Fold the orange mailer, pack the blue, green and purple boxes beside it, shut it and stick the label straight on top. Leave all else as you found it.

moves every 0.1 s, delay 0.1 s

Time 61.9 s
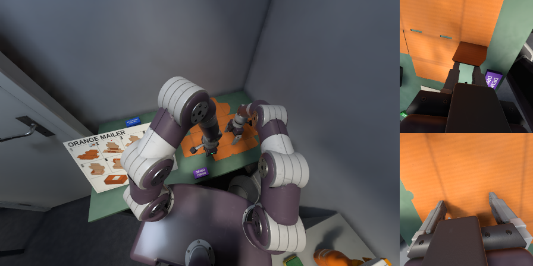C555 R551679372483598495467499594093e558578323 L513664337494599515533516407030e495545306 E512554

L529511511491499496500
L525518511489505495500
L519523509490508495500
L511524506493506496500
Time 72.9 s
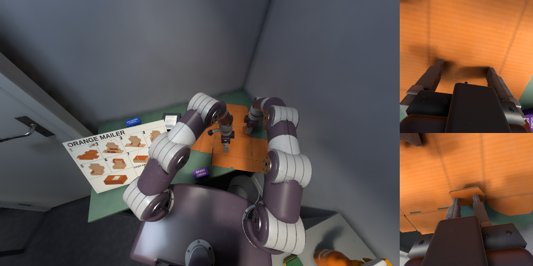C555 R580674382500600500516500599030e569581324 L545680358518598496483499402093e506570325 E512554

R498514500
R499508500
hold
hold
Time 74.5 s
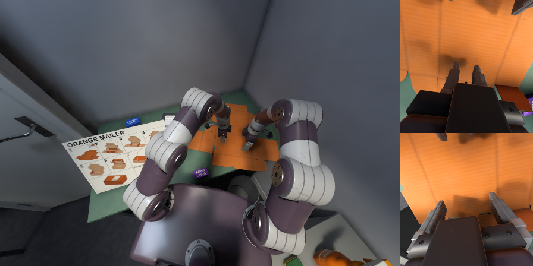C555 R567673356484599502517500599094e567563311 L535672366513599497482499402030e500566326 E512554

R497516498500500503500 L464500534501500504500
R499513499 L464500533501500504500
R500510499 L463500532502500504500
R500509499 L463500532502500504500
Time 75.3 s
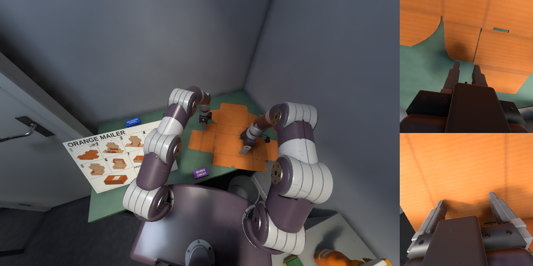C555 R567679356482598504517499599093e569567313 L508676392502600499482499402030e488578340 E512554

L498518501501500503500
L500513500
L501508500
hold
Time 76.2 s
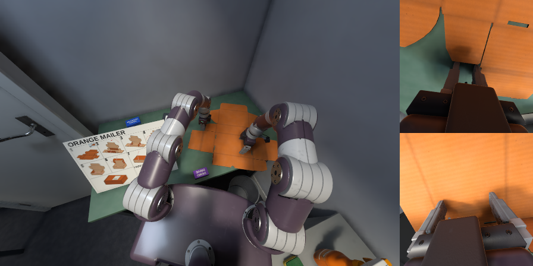C555 R567678357482598504517499599094e569567313 L509681394499600499479499402029e489583342 E512554

R499511498 L504497502508500498500
L504496501512499497500
L503496500511495497500
L502495499509490498500
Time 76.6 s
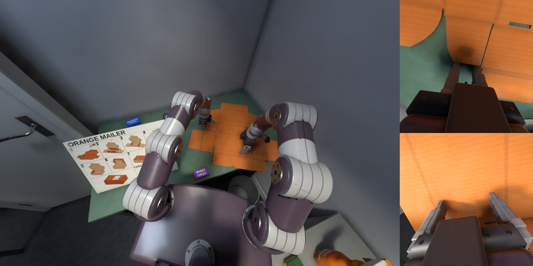C555 R568679357482598504518499598094e569567313 L509680395502599512480512403030e490577339 E512554

L502493499506492498500
L502491499505497498500
L504489499504500499500
L505487499503500500500
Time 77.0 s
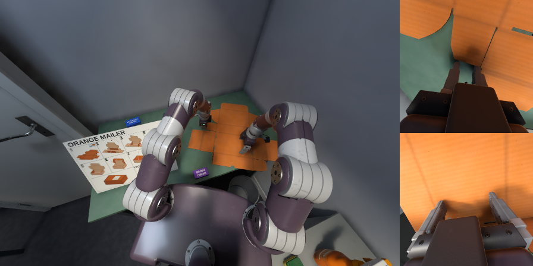C555 R568679357482598504518499598094e569567313 L509678394502598520489520403030e490573337 E512554

L506484499495498500500
L509482498487497501500
L514481497484498500500
L519482497486500498500
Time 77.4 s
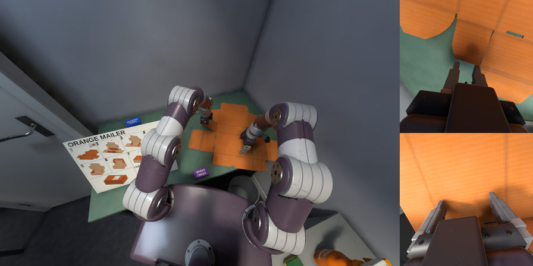C555 R567679357482598504518499598094e569567313 L511672394501599515490515402030e490571336 E512554

L524484496492503496500
L528487496498507495500
L531491496501511496500
L532497496503512498500
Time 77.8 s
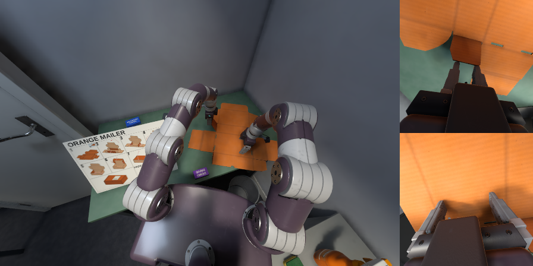C555 R567679357482598504518499598094e569567313 L520665392504600502486503401030e492573336 E512554

L533504496
L532511495502501500500
L527519496501495501500
L520523496501492502500
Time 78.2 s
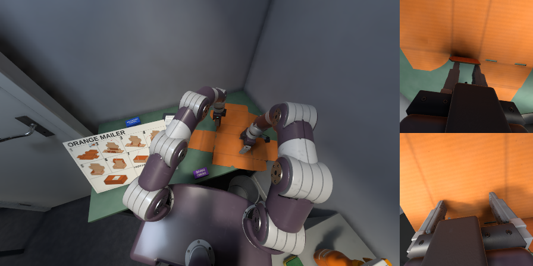C555 R567678357482598504518499598094e569567313 L532666391506600505476506403030e499576335 E512554

L512523498500494501500
L507521499
L504518500
L502514500500500500500
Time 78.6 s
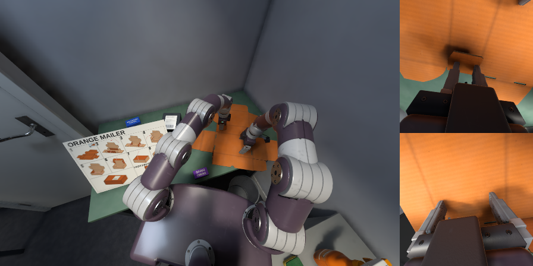C555 R567679357482598504518499598094e569567313 L538676389504600505484506402030e504586335 E512554

L501508500
L500503500
hold
hold
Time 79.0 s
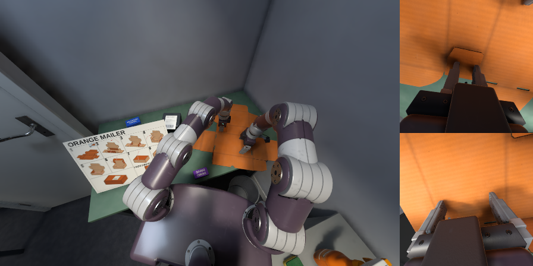C555 R567679357482598504518499598094e569567313 L539679389504600505484506402030e504587336 E512554

L498490493
R499512498 L496479484500500501500
L495480469
L493491457500500501540
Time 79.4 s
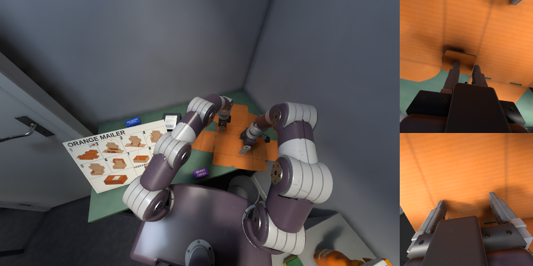C555 R567679357482598504518499598094e569567313 L538673385503600506484506402030e504581334 E512554

L492499450499500501540
L492502448499501501540
L492503447499501501528
L492503447
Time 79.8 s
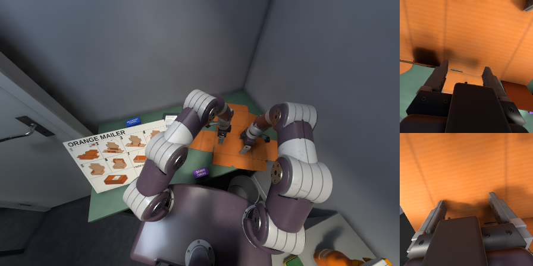C555 R567679357482598504518499598094e569568314 L534673362503600507483507402094e504564322 E512554

L492503447499500501500
L491502450
L485501455
L478501463
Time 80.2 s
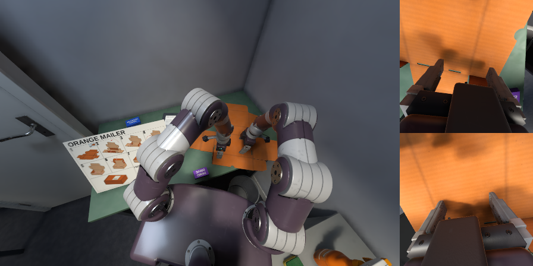C555 R567679357482598504518499598094e569568314 L530674341502600507483507402094e503557312 E512554

L474500480499500501500
L475498496
L485494508
L496490513499500501500
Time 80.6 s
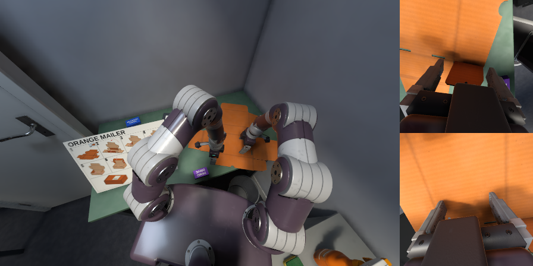C555 R567679357482598504518499598094e569568314 L521673337502600506483506402094e499553311 E512554

L502488515
L503487513
L504486516
L504487518
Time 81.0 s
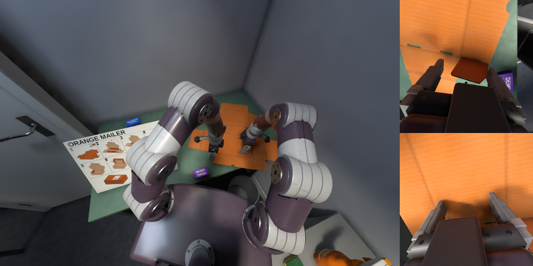C555 R567678358482598504518499598094e569568314 L521667342501600505483505402094e497551311 E512554

L504488520
L505489522
L505490525
L505492526
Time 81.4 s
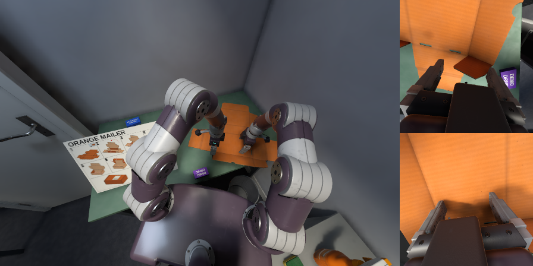C555 R567679358482598504518499598094e569568314 L522662349501600504483504402094e495550313 E512554

L504497519
hold
hold
hold
L505503490502500498500
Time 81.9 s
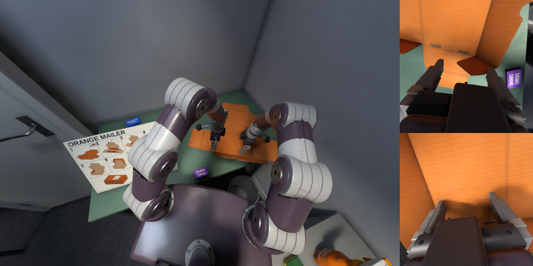C555 R567679358482598504518499598094e569568314 L523660352501600504483504402094e495551314 E512554

L510505476502501497500
L520511467501501497500
L528518467501501497500
L531526469500501497500
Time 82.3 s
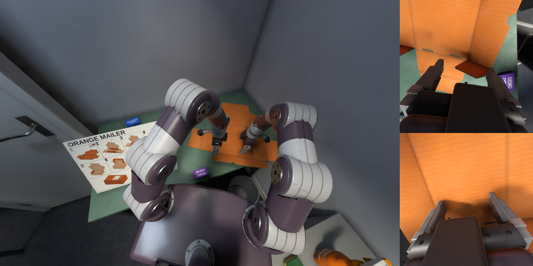C555 R568678357482598504518499598094e569568314 L529663342504600505482506402094e500551309 E512554

L530530475499501496500
L520530485499501496500
L509526495499501496500
L503514504499501496500
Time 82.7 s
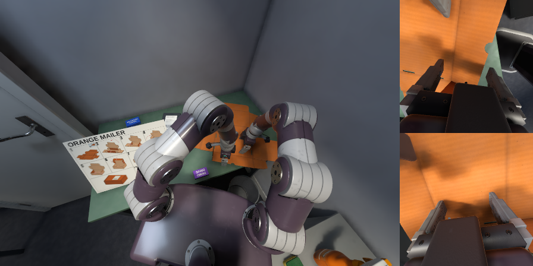C555 R567679357482598504518499598094e569568313 L538675334508600505481506402094e507558309 E512554

L502503510499501495500
L502490512499501493500
L503482513499500491500
L503478516499500492500
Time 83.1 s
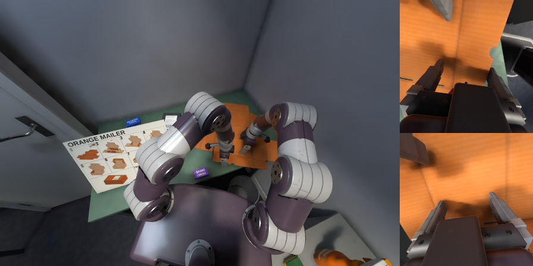C555 R567679357482598504518499598094e569568313 L539675337516599503481506402094e503557311 E512554

L503480519499501494476
L503484517
R498513496 L504488516502500499466
L502494510
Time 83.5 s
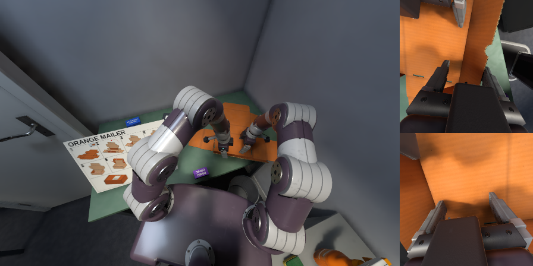C555 R568679358482598504518499598093e569568314 L540668342523597500480505402070e499555312 E512554

L502499505501499500477
L501500501
L501501499500500500491
L500502497497500501500
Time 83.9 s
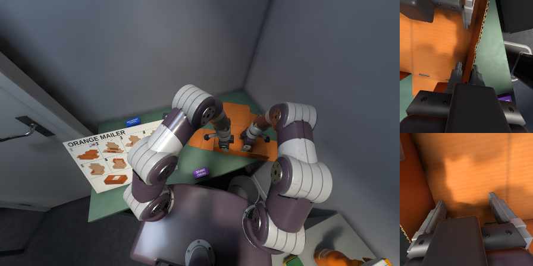C555 R567679357482598504518499598093e569568314 L540666343523597501481506402022e499554312 E512554

L500502497494500501500
L500501499495500501500
hold
hold
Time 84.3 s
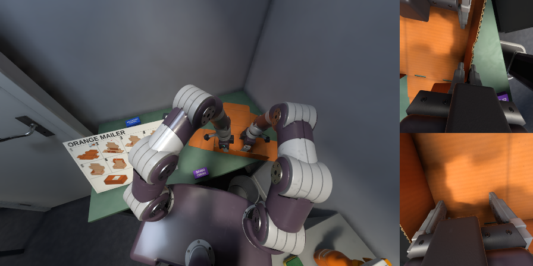C555 R567679357482598504518499598093e569568313 L540666342522597496480500402013e499555313 E512554

L500501501500500500487
hold
hold
L500502499
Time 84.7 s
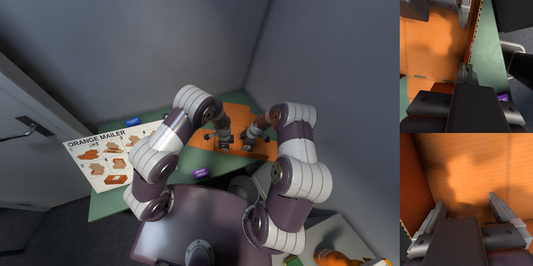C555 R567679357482598504518499598093e569568313 L540666342523597496480501402003e499555313 E512554

L500503499499499501500
L500507499
L500512499
hold
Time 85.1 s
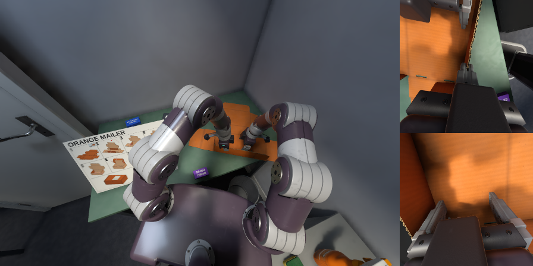C555 R568679358483598504518499598093e569568314 L540667343523597497480501402002e500555313 E512554

hold
R504500493499499500460
R510486489498499499460
R516470489499499498460 L499513498
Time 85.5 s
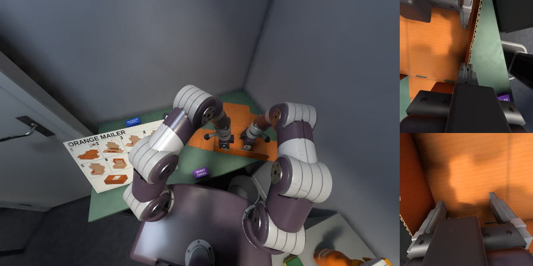C555 R569678355483599503518500598076e569565312 L540666343523597496480501402002e499555313 E512554

R519458489499499497460
R521458484499500496460
R522464478498500496477
R524476469498500496500
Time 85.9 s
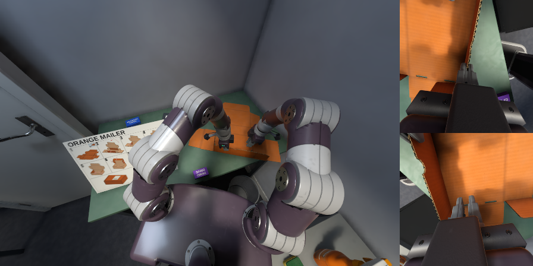C555 R576662350488599503518499598000e570553302 L540666343523597496480501402002e499555313 E512554

R525488461498500496500
R524497456498500496500
R522502457499500496500
R517515465499500496500
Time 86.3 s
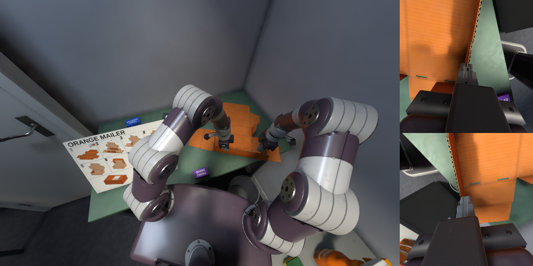C555 R586658334493600501518500598000e573547291 L540666343523597496480501402002e499555313 E512554

R512528476498500496500
R505532488498500496500
R501527496498500496500
R499515500499500497500
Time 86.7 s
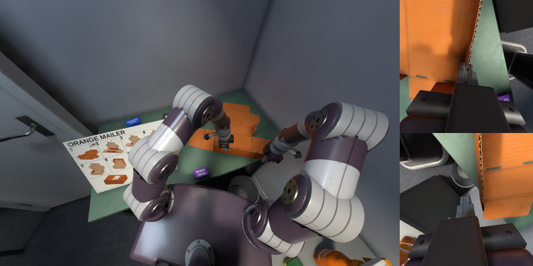C555 R590668325498600500518500598000e576552294 L540666343523597496480501402002e499555313 E512554

R500505501
hold
hold
hold
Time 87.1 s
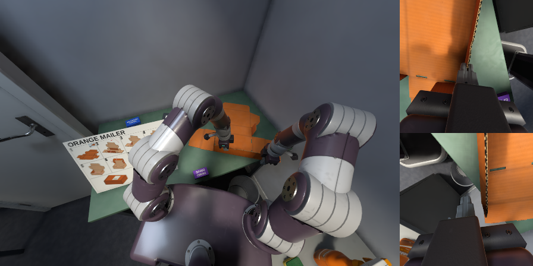C555 R590671325500600499518501598000e576553295 L540667343523597496480501402002e499555313 E512554

hold
R501501502
hold
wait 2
R508500513
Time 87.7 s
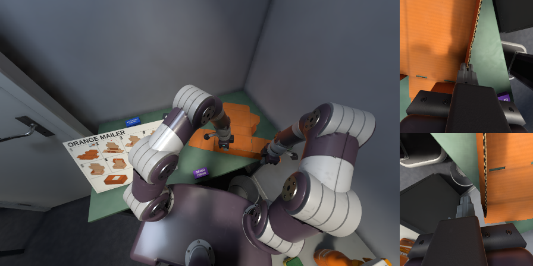C555 R590671325500600499518501598000e576553295 L540667343523597496480501402002e499555313 E512554

R514500526
R513501533
R506501534
R496500535
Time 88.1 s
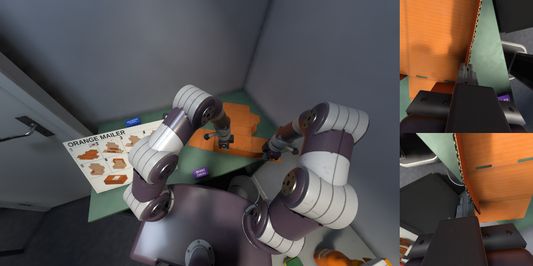C555 R594671333499600499518501598000e578556299 L540667343523597496480501402002e499555313 E512554

R486500534
R478500528
R473500521
R470500513
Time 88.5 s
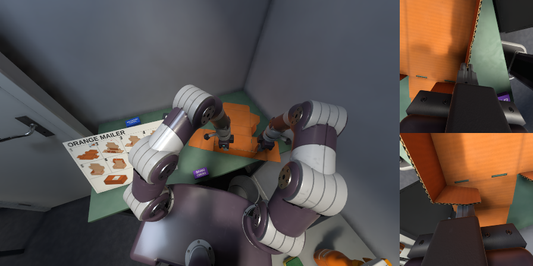C555 R590671346500600499518501598000e575560306 L540667343523597496480501402002e499555313 E512554

R469500507
R471500498
R473500491
R480500488500500500500
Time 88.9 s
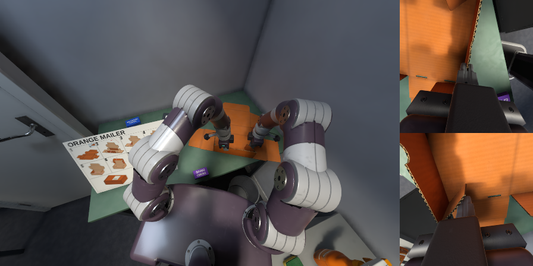C555 R576671349500600499518501598000e566559307 L540667343523597496480501402002e499555313 E512554

R488500488
R494500490
R499500494
R507500504501500500500
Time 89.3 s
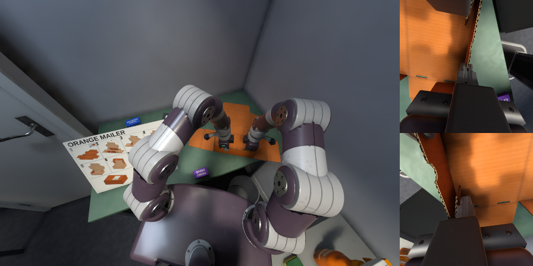C555 R571671344500600500518500598000e564557305 L540667343523597496480501402002e499555313 E512554

R516501515503500500500
R524501523503500500500
R529501524503501499500
R534500522504501499500
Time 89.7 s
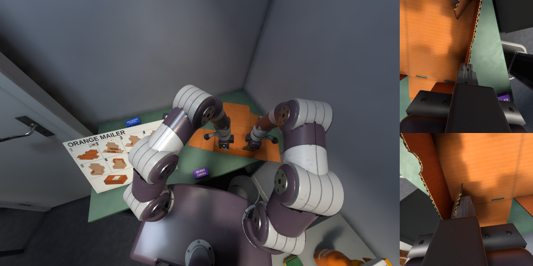C555 R578671350500600503518497598000e569560307 L540667343523597496480501402002e499555313 E512554

R536500519504500499500
R535500520504500499500
R531501524504501499540
R523502530504501499540
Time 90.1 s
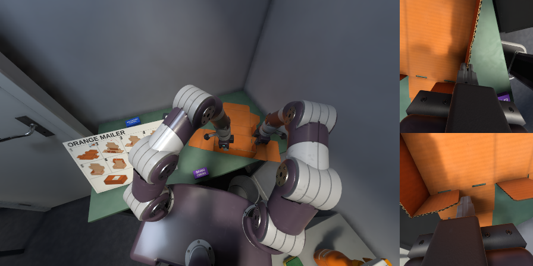C555 R592671359501600508519492598000e576564310 L540667343523597496480501402002e499555313 E512554

R515503536504501498540
R509504540504500498540
R506504540504500499540
R504503534504500499516
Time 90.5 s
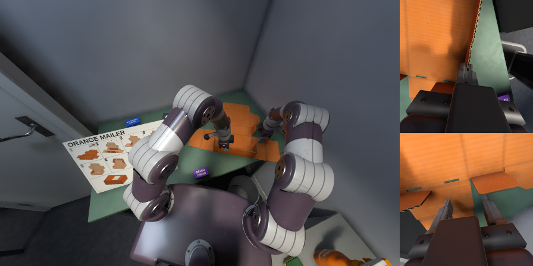C555 R598672371502599512519488597078e578571314 L540667343523597496480501402002e499555313 E512554

R503502524504501499500
R501501513
hold
hold
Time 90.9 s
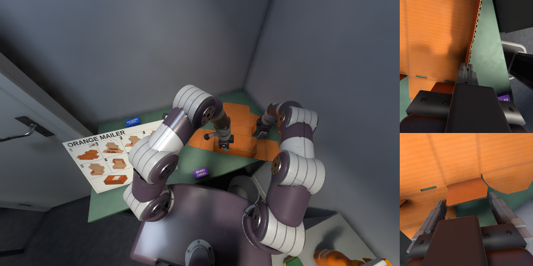C555 R599673381503599516520484597094e578577318 L540667343523597496480501402002e499555313 E512554

hold
hold
R493501502
R485501504
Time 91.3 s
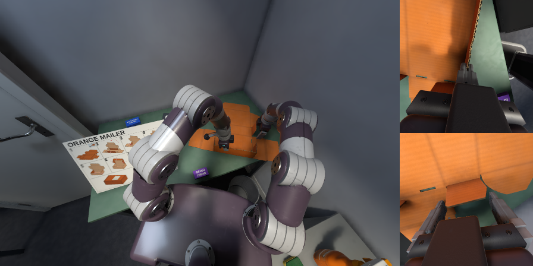C555 R599673381503599517520483596094e578577318 L540667343523597496480501402002e499555313 E512554

R481501505500499500500
R482501504
R488499497
R493495491
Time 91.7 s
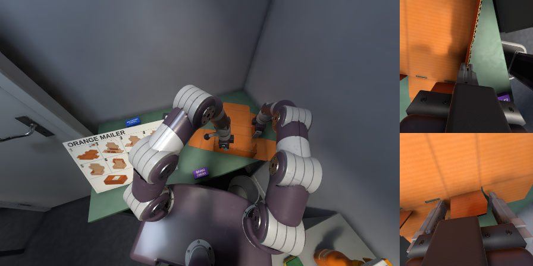C555 R592673382503599517519483597094e574576319 L540667343523597496480501402002e499555313 E512554

R497491488500500500500
R498489489
R498488488
R497488485
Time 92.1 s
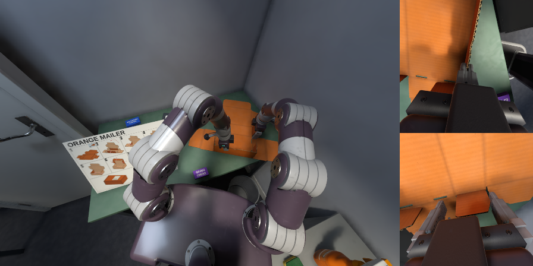C555 R591670379504598518519482596094e573571316 L540667342523597496480501402002e499555313 E512554

R497488483497500501500
R496488480495500501500
R495488478494500501500
R495490475494500501500
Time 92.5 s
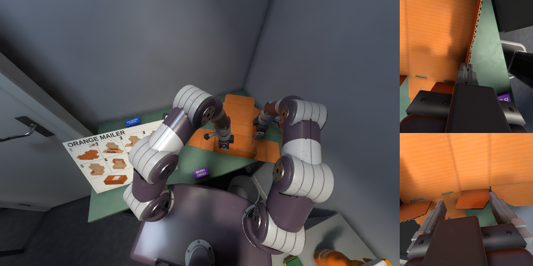C555 R589663372503599515519484597094e572563311 L540667342523597495478500402002e499555313 E512554

R495493473493500502500
R495495473492500502500
R495498475493500502500
R496501478494500501500
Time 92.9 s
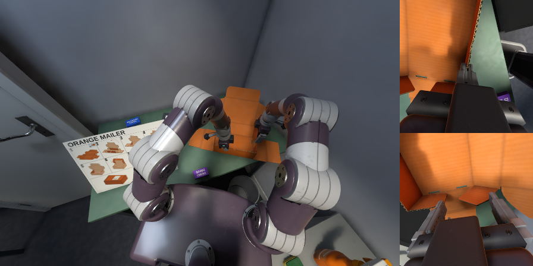C555 R588659364502600510519490598094e572559308 L540667343523597496478501402002e499555313 E512554

R497503486495500501500
hold
hold
hold
R498505489497501501500
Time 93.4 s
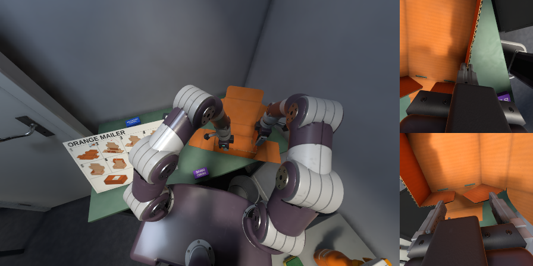C555 R587659360502600507519493598094e571557306 L540667343523597496478501402002e499555313 E512554

R496506480497503501500
R496508482
R497509491498501501476
R496511497
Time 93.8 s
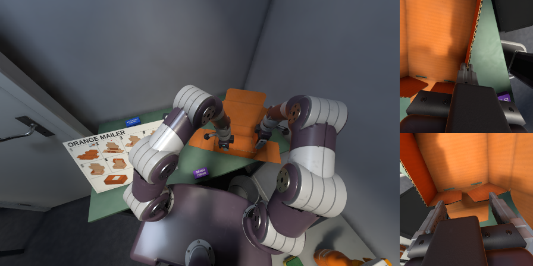C555 R586660355501600506522494597094e571555304 L540667343523597496478501402002e499556314 E512554

R495513500
R497511502499500500500
hold
hold
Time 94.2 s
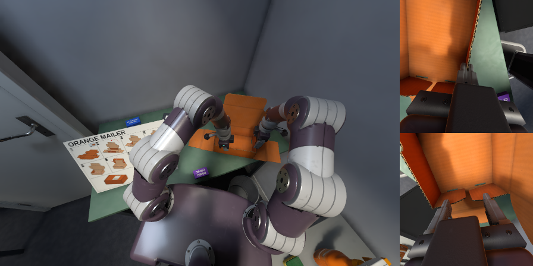C555 R585661354501600504522495597070e570556305 L540667343522597496479500402002e500556314 E512554

hold
R500511502
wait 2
L500503499499498501527
L499493500
L497481502501499502500
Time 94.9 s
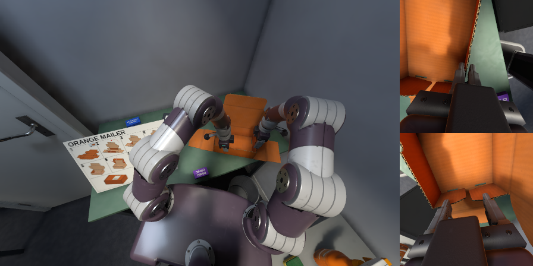C555 R584661354501600505522495597069e570555304 L540666342522597495480499402029e499555313 E512554

L492473506501500503500
L480479513501500503500
L468486521500500503500
L461494525500500504500
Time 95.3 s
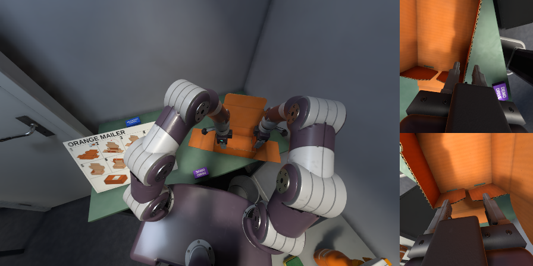C555 R584661354502600505522494597069e570555304 L532657347519598497480500402029e493549312 E512554

L460499527501501505500
L460503527501501505500
L460505526501500504500
L459508526501500504500
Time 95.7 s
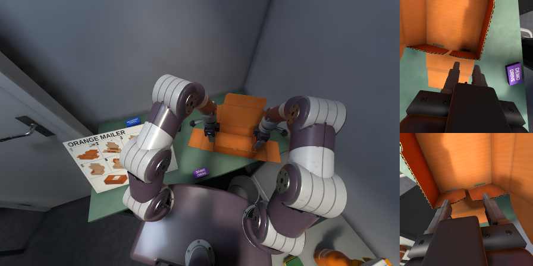C555 R585661354502600505522494597069e570555304 L516657357514599497480500402029e486550317 E512554

L460512525501500504500
L461516524501500505500
L462519524501500505500
L462520524501501504500
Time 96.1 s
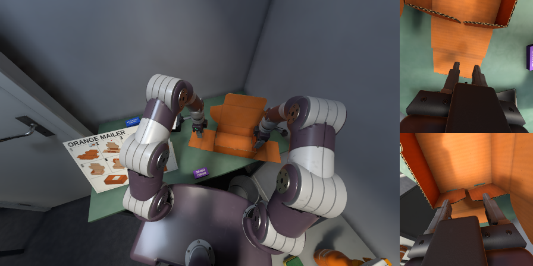C555 R585661354502600505522494597069e570555304 L502662365509600498479500402029e482553322 E512554

L462521523501501504500
L464524522501500505500
L468527519502500505500
L479527513502500504500
